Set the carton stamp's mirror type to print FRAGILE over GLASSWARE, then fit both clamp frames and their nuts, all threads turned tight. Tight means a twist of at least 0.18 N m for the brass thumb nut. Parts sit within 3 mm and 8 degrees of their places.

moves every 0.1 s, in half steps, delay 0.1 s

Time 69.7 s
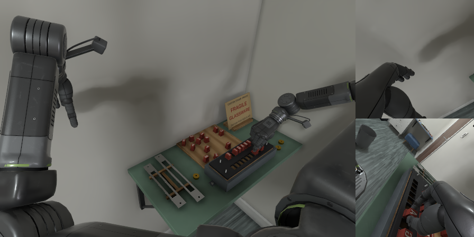C533 R583652425479598499420482442002t515535624i516560625m506545562r490543555l478542551e663569402 L430570368500600500560500420096t515512623i521394624m504394625r487393622l472396602e447574290

R487506499501500473500
R494506500500500489500
R500508497
hold
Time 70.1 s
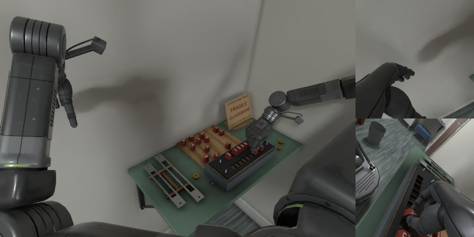C533 R582654425495600500419496442002t515535624i516560625m506545562r490543555l478542551e658568405 L430570368500600500560500420096t515512623i521394624m504394625r487393622l472396602e447574290

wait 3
Rt502510497i502490497
Rt500504499i500497499
Rt500499500i500501500
Rt500499500i500501500
Rt500498500i500502500
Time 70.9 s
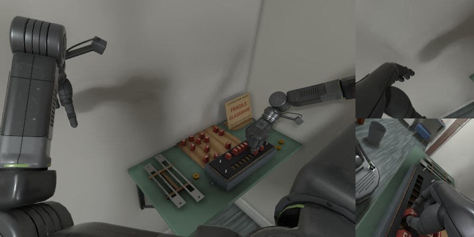C533 R582654425495600500419496442004t515535624i515561625m506545562r490543555l478542551e658569405 L430570368500600500560500420096t515512623i521394624m504394625r487393622l472396602e447574290

R499498499t500498500i500502500
R499488499t500492500i499506500m500500502r500499501l500499501
R499474499t500493500m500497504r500499502
R490454499500504500500t500495500i499503500m500499505r500498506l501498505
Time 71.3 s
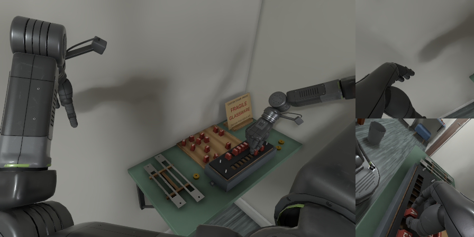C533 R582654425495600500419495442008t515531625i515564625m506545563r490543556l478541551e658569405 L430570368500600500560500420096t515512623i521394624m504394625r487393622l472396602e447574290

R475442501501508499500m500499508r500499504l501499504
R446452504501516499500r500498507l501498504e482482513
R420474509500524497500l500499505
R398504511499530496500m500500502r500499505
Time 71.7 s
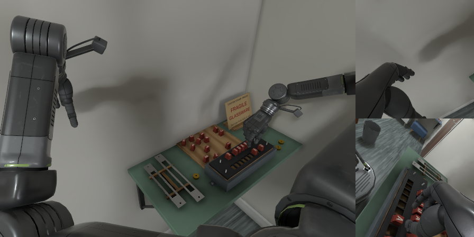C533 R576645425495600500415496447014t515526625i515568625m507543570r490541561l478539555e658566406 L430570368500600500560500420096t515512623i521394624m504394625r487393622l472396602e447574290

R388532512499532496500m500500502r500500502
R390558511500532497500m500500502r500500501
R403570509500530497500e400522532
R429558504500522497500e424522518
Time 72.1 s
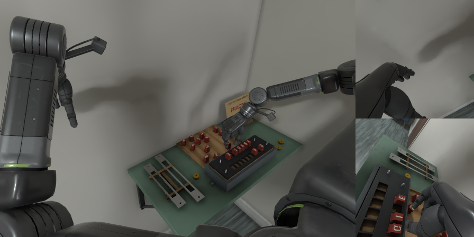C533 R554650428499600500405499468014t515526625i515568625m507543573r490540566l478539559e641568414 L430570368500600500560500420096t515512623i521394624m504394625r487393622l472396602e447574290

R456536502501514499500e449516510
R480520500
hold
hold
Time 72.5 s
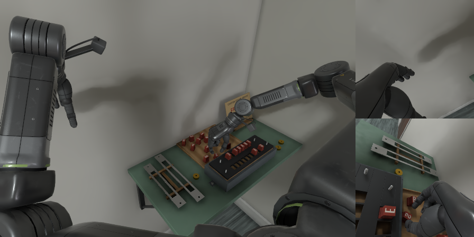C533 R543660429500600499402500479014t515526625i515568625m507543573r490540566l478539559e629571416 L430570368500600500560500420096t515512623i521394624m504394625r487393622l472396602e446574290

hold
R501510499t500502500i500498500
R501524499501502501500t501505499i501496499
R501528499t500502500i500498500
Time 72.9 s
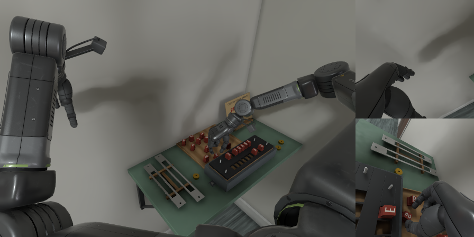C533 R543661429500600500402500479014t515526625i515567625m507543573r490540566l478539559e628572416 L430570368500600500560500420096t515512623i521394624m504394625r487393622l472396602e447574290

R500522500t501504499i501496499
R501512499t501507498i501493498m500500498r500501498l501501498
Rt500499500i500501500m500500501r500500501l501500500
R501498499i499503501r500500501
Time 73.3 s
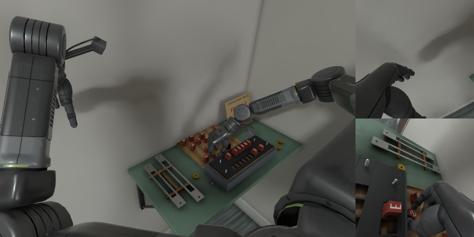C533 R543666429500600500402500479006t516531624i516562624m507543573r490540565l478539559e627575416 L430570368500600500560500420096t515512623i521394624m504394625r487393622l472396602e447574290

Rt499495502l500500501
Rt500500501i500500501
Rt500505500i500496500
Rt500507500i500495500
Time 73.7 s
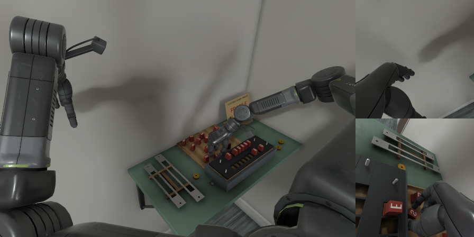C533 R543666429499600500402499479010t515529625i515565626m507543574r490540566l479539559e628575416 L430570368500600500560500420096t515512623i521394624m504394625r487393622l472396602e447574290

Rt500506500i501494500
Rt500505500i501495500
Rt500503499i500497499
R501494499t501508497i501492497m500500498r500500498l500500499
R501478499t501514495i502487495m500500497r500500497l501500497
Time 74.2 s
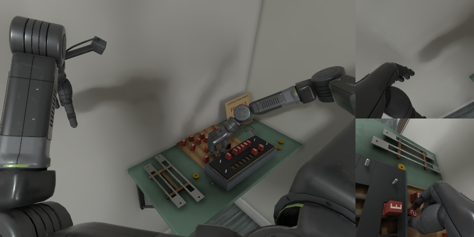C533 R543666429499600500402499479003t515534625i516561626m507543574r490540566l479539559e628575416 L430570368500600500560500420096t515512623i521394624m504394625r487393622l472396602e447574290

R501456499t501515495i502486495
R504430499501508499500m500500497r500500497e516448504
R507412496501518499500m500500497r500500497l501501497e518424504
R511416494501530499500m500500497
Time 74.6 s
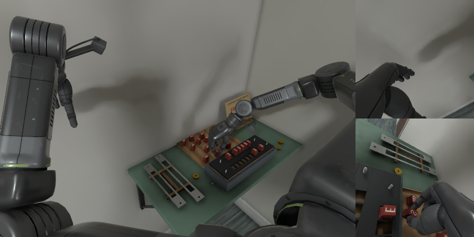C533 R543658429500600501402500481002t515535624i516560625m507543571r490540563l479539557e630569416 L430570368500600500560500420096t515512623i521394624m504394625r487393622l472396602e447574290

R515434493501538496500t502514495m500500497r500500497
R517440491501542496500m500500497r500500497l500500498e517426491
R517442491500542497500e525450488
R518444490500546497500m500500497r500501497l500500498e541484486
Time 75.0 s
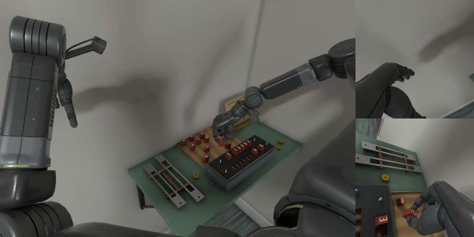C533 R546642428502600502400502506001t515535624i516560625m507544568r490540560l479540554e634552415 L430570368500600500560500420096t515512623i521394624m504394625r487393622l472396602e446574290

R518444490500552497500e549510486
R520446494501554496500m500500497l500501499e545524488
R523440494501562496500e525516491
R529430490501580493500m500501498r499501499l500501499
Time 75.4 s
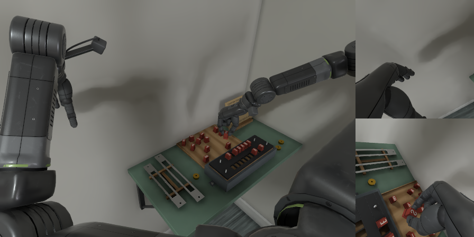C533 R550631427505600501409504541002t515535624i516560625m507544565r490541557l479540552e643552412 L430570368500600500560500420096t515512623i521394624m504394625r487393622l472396602e446574290

R534430488500596492500
R538454487497600492500
R538478487496600493500r500502499l500501500e456480514
R539498485494602492500e445486517
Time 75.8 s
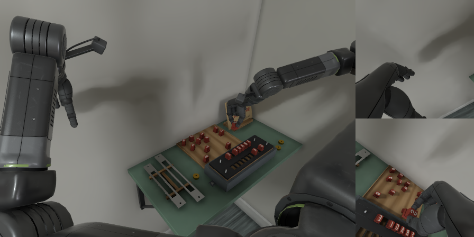C533 R557619425508600496452507587002t515535624i516560625m507545563r490542556l478541551e643550412 L430570368500600500560500420096t515512623i521394624m504394625r487393622l472396602e447574290

R542520485494604492500e440496517
R542546485493604493500e445516517
R542572485491600495500e458532515
R541590486491596497500e463544512
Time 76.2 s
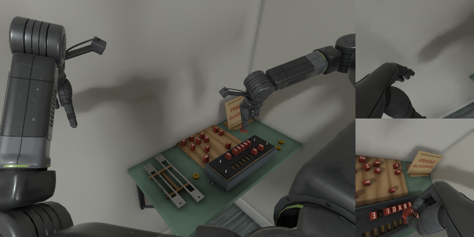C533 R565622422505599486524512596002t515535624i516560625m507545563r490543556l478542551e632550416 L430571368500600500560500420096t515512623i521394624m504394625r487393622l472396602e447574290

R538600487493586499500
R529594490496564499500
R518578493497540500500
R510554496497520500500
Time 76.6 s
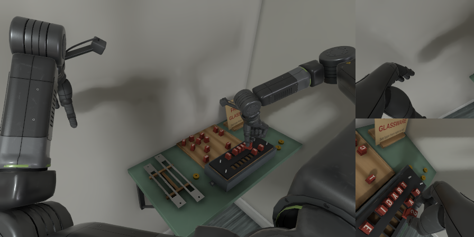C533 R572642419496598481574516565002t515535624i516560625m507545563r490543556l478542551e627560417 L430570368500600500560500420096t515512623i521394624m504394625r487393622l472396602e446575290

R503528497
hold
hold
R500498500
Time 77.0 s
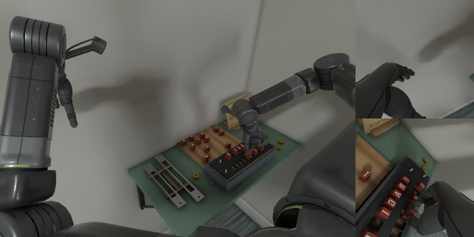C533 R573650419495598480580516558002t515535624i516560625m507545563r490543556l478542551e626565418 L430570368500600500560500420096t515512623i521394624m504394625r487393622l472396602e446574290

hold
R501500499501500499500
R500504497503500497500
R499508496503500494500
R500506500
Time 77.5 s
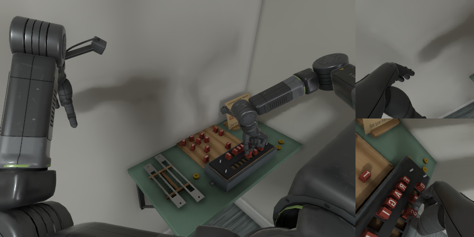C533 R573651419496598481580515558002t515535624i516560625m507545563r490543556l478542551e625565418 L430570368500600500560500420096t515512623i521394624m504394625r487393622l472396602e446574290

R501502504
R501502499513500496500
R498504490528500491500e459504502
R497504486535500489500e448504502
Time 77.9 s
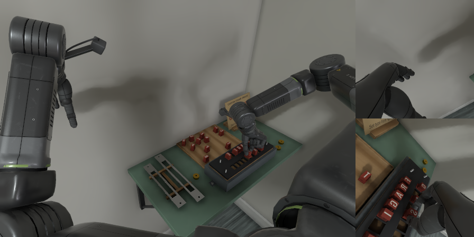C533 R573652419499599484580510559002t515535624i516560625m507545563r490543556l478542551e622566418 L430570368500600500560500420096t515512623i521394624m504394625r487393622l472396602e446574290

R497506489525500494500e463508501
R501510493
R503508497
R501506499
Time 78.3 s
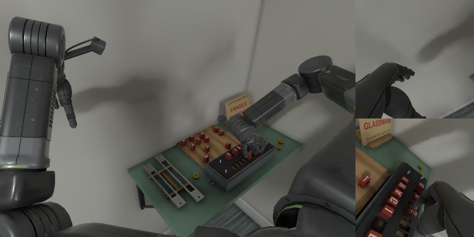C533 R573654418504600502580496559002t515535624i516560625m507545563r490543556l478542551e615568418 L430571368500600500560500420096t515512623i521394624m504394625r487393622l472396602e447574290

hold
R501498499
hold
Rt502510497i502490497
Rt500503499i500497499
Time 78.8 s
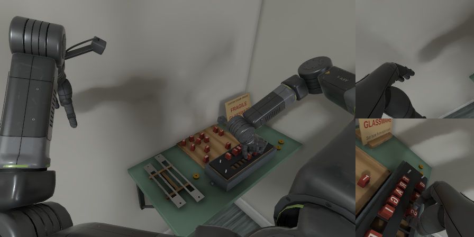C533 R573655418504600501580496559002t515535624i516560625m507545563r490543556l478542551e615568418 L430570368500600500560500420096t515512623i521394624m504394625r487393622l472396602e447574290

Rt500499500i500501500
Rt500499500i500501500
Rt500498500i500502500
Rt500498500i500502500
R501498499t500493500i499506500m500500502r500499502l500499501
R501492499i499504500m500499505r500498504l500498503
R500480500i500503500m500499504r500496505l501498506
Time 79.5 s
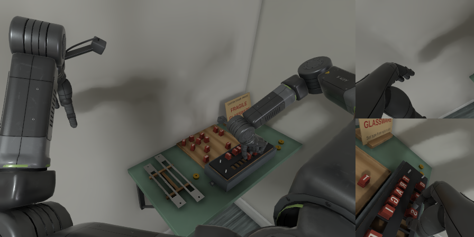C533 R573654418504600501580496559010t515530624i515566626m507545564r490543557l478542552e615568418 L430570368500600500560500420096t515512623i521394624m504394625r487393622l472396602e447574290

R497462503m499499507r500498506l501499503
R492448509501502501500m499500504r500500504
R478450526504504504500m499501504r500501503l500500502
R463464542506506506500m500500502r500500502e484476502
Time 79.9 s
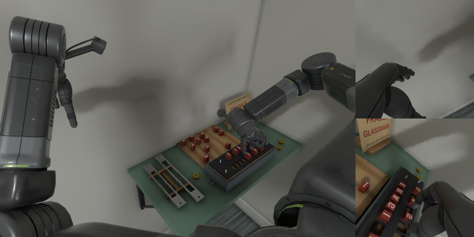C533 R571646419503600502581497558014t515527624i515567626m506543570r490540563l479540555e616565418 L430570368500600500560500420096t515512623i521394624m504394625r487393622l472396602e447574290

R446480562509506508500m500500502r500500502
R435492573511508508500m500500502r500500502l500500502
R431500578513508510500m500500502
R429506579514508511500m500500502e442512494
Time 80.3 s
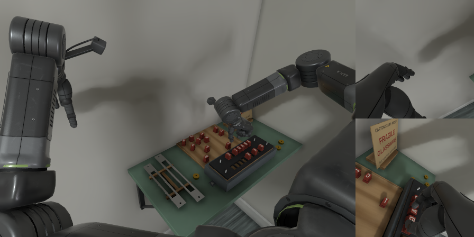C533 R559643433498600509584497554014t515527624i515568626m506543573r490541565l478540558e610562418 L430570368500600500560500420096t515512623i521394624m504394625r487393622l472396602e447574290

R432524579514508511500l501499501e435520490
R432542579513508510500e426536485
R436562572513508510500e425550477
R445566563511506508500
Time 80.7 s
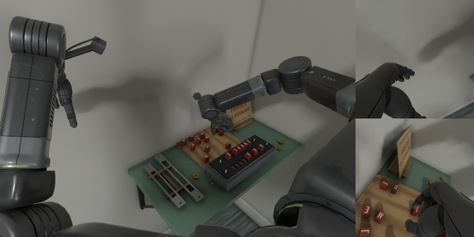C533 R544650451492598517588499548014t515527624i515567626m506543574r490541566l479539560e596567416 L430570368500600500560500420096t515512623i521394624m504394625r487393622l472396602e447574290

R463552545510504507500
R478534526
R492514511
hold
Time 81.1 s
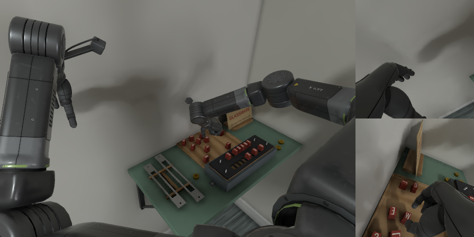C533 R536659459489597523589500546014t515527624i515567626m506543574r490541566l479539560e584577411 L430570368500600500560500420096t515512623i521394624m504394625r487393622l472396602e446574290

R501500499501500501500
hold
hold
R503504500
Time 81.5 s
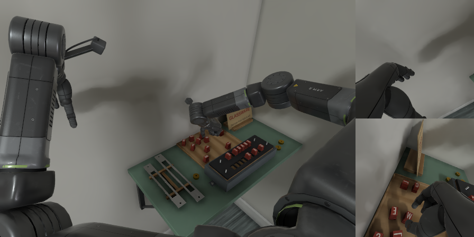C533 R536660460488597523589500546014t515527624i515567626m506543574r490541566l479539560e584578411 L430570368500600500560500420096t515512623i521394624m504394625r487393622l472396602e446574290

R503510500500502500500
R504516499
R503520497
R503520500
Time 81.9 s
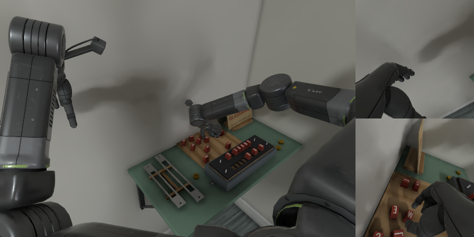C533 R536663460489597523589500545014t515527624i515567626m506543574r490541566l479539560e583579410 L430570368500600500560500420096t515512623i521394624m504394625r487393622l472396602e446574290

R503516500
R501508499
hold
hold
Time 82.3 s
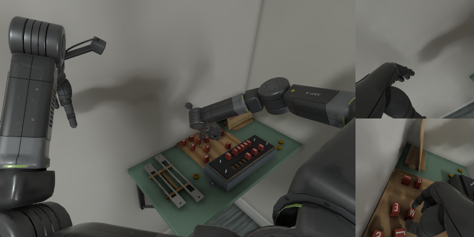C533 R536666460489597523589500545014t515527624i515567626m506543574r490541566l479539560e582582409 L430570368500600500560500420096t515512623i521394624m504394625r487393622l472396602e446574290

hold
R503498500t500504500i500495500
hold
Rt500504500i500494500
Rt500504500i500494500
Ri500494500
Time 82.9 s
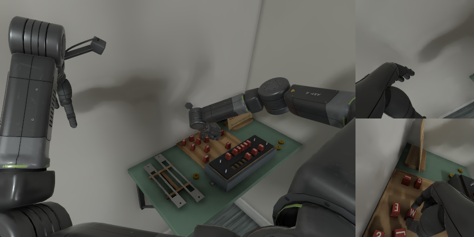C533 R536666460489597523589500545008t515530624i516563626m506543574r490541566l479539560e582582409 L430570368500600500560500420096t515512623i521394624m504394625r487393622l472396602e446574290

R501496499t500502499i500496498
R501484499t501508498i502492497m500500498r500500498l500501498
R503468497t501514496i502487495m500500497r500500497l500500497
R506442497499496501500t501515496l501500497
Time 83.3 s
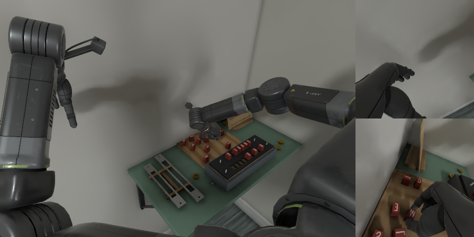C533 R536665460489597523589500545007t515530624i516560625m506543574r490541566l479539559e582581409 L430570368500600500560500420096t515512623i521394624m504394625r487393622l472396602e446574290

R511424491499488501500i502487496m500500497r500500497l501500497e540440527
R521416478497472500500m500500497r500500497e566426533
R535420461494456500500m500500497l500500498e591424532
R547436445493438499500i502486495m500500497r500500497l500500498
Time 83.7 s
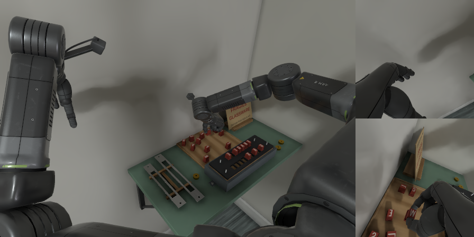C533 R538651457486597521584500554006t515531624i516560625m506544570r490540562l479539555e591570415 L430570368500600500560500420096t515512623i521394624m504394625r487393622l472396602e446574290

R552456434490422499500
R556478424487412496500t502514495m500500497r500501497l500501498
R559490418489406495500e629468493
R559498415490404493500m500500497r500501498l500501498e626484482
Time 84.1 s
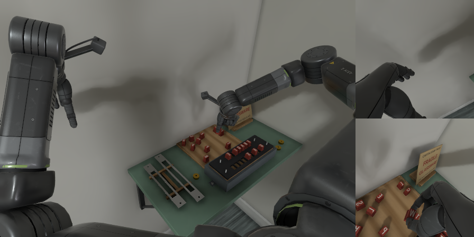C533 R548641444480598506545504589006t515531624i516560625m506544567r490540559l479540553e617559418 L430570368500600500560500420096t515512623i521394624m504394625r487393622l472396602e447574290

R558498414491404492500e628502471
R556500415493406490500t502514496m500501498r499501498l500501499e622518462
R554504421496412490500e607520458
R544520437497428492500e576524465
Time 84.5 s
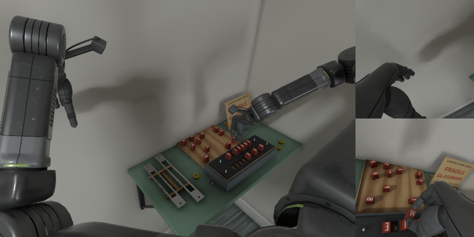C533 R560641426489599488478509597006t515531624i516560625m507544564r490541557l479541551e644558413 L430570368500600500560500420096t515512623i521394624m504394625r487393622l472396602e447574290

R530536454500448494500e543522478
R518542473500468497500e515520490
R508536486499486499500
R503520497
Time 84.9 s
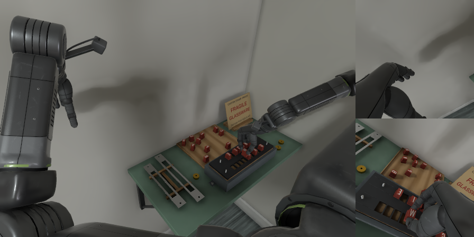C533 R568647415499599485442511581006t515531624i516560625m507545564r490542556l478541551e654562408 L430570368500600500560500420096t515512623i521394624m504394625r487393622l472396602e447574290

hold
hold
hold
R500500497
R500506497501502499500
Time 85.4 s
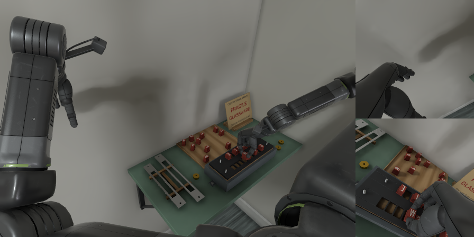C533 R568650415499599484441512580006t515531624i516560625m507545564r490542556l478541551e654564408 L430570368500600500560500420096t515512623i521394624m504394625r487393622l472396602e447574290

R499510499
R497506500501502499500
R494502500
R500502500500500514500
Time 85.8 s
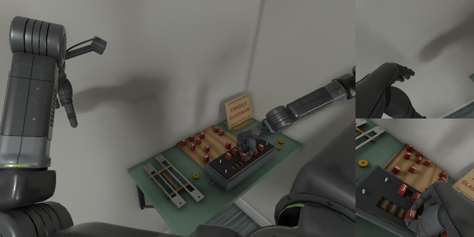C533 R568652415500599485442512581006t515531624i516560625m507545564r490542556l478541551e653564409 L430570368500600500560500420096t515512623i521394624m504394625r487393622l472396602e447574290

R510504498501500531500
R516504498501500537500
R513506498501500525500
R507510498
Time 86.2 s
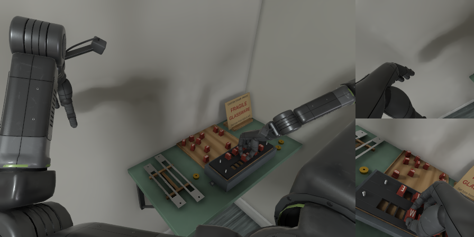C533 R568653415483598485441502581006t515531624i516559625m507545564r490542556l478541551e660567404 L430570368500600500560500420096t515512623i521394624m504394625r487393622l472396602e447574290

R501508499
hold
hold
hold
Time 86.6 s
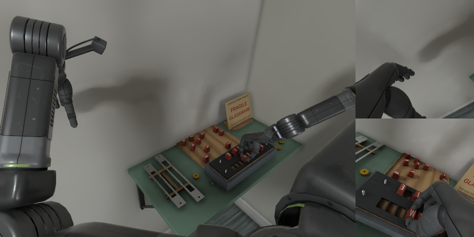C533 R569654415479597485441499581006t515531624i516559625m507545564r490542556l478541551e661568403 L430570368500600500560500420096t515512623i521394624m504394625r487393622l472396602e447574290

R501500499t501513497i502489497m500500499r500501500
Rt501505499i501495499
Rt500499500i500501500m500500501r500499500
Rm500500501r500499500
Rt500498500i500501500
R501498499t500498500i499502500
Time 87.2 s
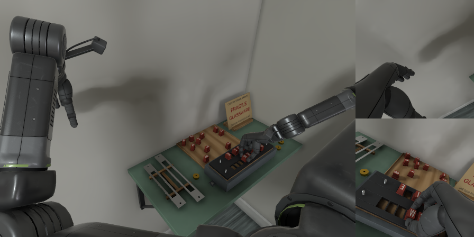C533 R569655415479597485441499581009t515529624i516561626m507545564r490541556l478541551e661568403 L430570368500600500560500420096t515512623i521394624m504394625r487393622l472396602e447574290

R501488499t500496500i499504500
R499476499
R493456502501492499500t500499500i500504500m500500502r500500503l500499501
R485444507504482496500m500497504r500499504l501498505
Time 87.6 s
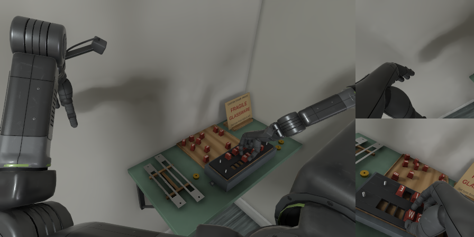C533 R569652415479597485441500580014t515526624i515565626m507545564r490541556l478541551e662567402 L430570368500600500560500420096t515512623i521394624m504394625r487393622l472396602e447574290

R466450518510462490500m500498505r500501505
R447468527515442484500m500500503r500499506l500499503
R434484534521428484500m500500503l500500502
R430494535524422487500l500500502
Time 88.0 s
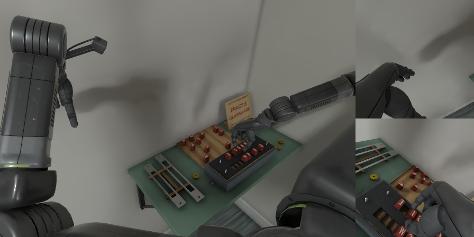C533 R561643420492599489418500558014t515526624i515567626m507543569r490541563l478539556e658562406 L430570368500600500560500420096t515512623i521394624m504394625r487393622l472396602e447574290

R437496531525426491500m500500502r500500502
R445496528524436495500m500500502l500500502
R454498525521442498500m500500502e440494520
R455498524521444498500m500500502r500500501l501500502e465532511
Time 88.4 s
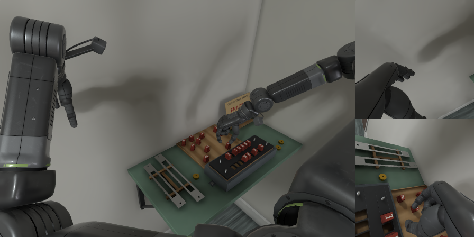C533 R548643428500600504401500511014t515526624i515567626m507543571r490540565l478539558e640554414 L430570368500600500560500420096t515512623i521394624m504394625r487393622l472396602e447574290

R455500524523440502500m499500502e482564507
R452500526523436505500e475578506
R448506531523432508500m500501502e468588502
R446520534524426512500m500501501e452600498
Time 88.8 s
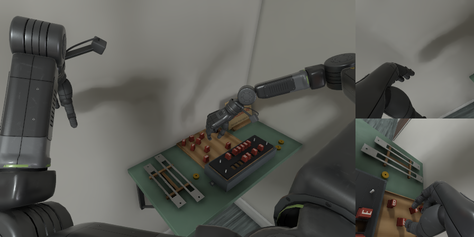C533 R538643434493598518405500467013t515526624i515567626m506543573r490540566l479539560e633564416 L430570368500600500560500420096t515512623i521394624m504394625r487393622l472396602e446574290

R443534537524424515500e435608490
R446544536522428518500e419602483
R450554535519434518500e402586478
R460556531514444517500
